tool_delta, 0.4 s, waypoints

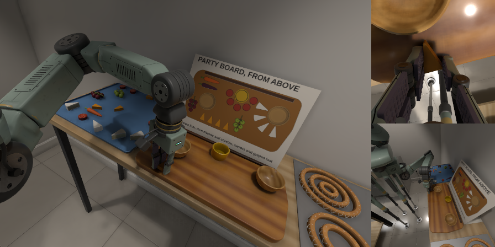R -3 391 320, 0 100 0, 71 0 -71, 23. Base. Camera 435, 10 58 81, 99 -16 0

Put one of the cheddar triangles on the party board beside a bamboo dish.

R500499503500500500514 B500500500
